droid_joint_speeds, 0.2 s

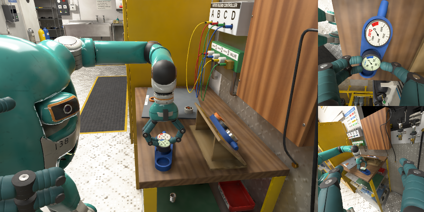R joints 17 47 64 132 -60 85 -90, 311 -317 317, 59 79 -14, 77 -61 -19, 126, tips 0 -75 146, 12 74 147, -12 74 147. L joints 92 50 -68 111 -93 85 95, 428 65 43, 3 -9 -100, 97 26 0, 35, tips 0 28 130, 12 -25 131, -12 -24 131. Torso joints 456. Base. Camera 479 -473 445, -11 89 -44, 99 13 1

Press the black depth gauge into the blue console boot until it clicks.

[0.00, 0.00, 0.00, 0.00, 0.00, 0.00, 0.00, 0.00, 0.000, 0.000, 0.000, 0.000, 0.000, 0.000, 0.000, 0.000, 0.000, -0.01, -0.01, -0.01, -0.01, -0.02, -0.01, 0.00, 0.84, 0.000, 0.000, 0.000, 0.000, 0.000, 0.000, 0.000, 0.000, 0.000, 0.000, 0.000, 0.000, 0.00]
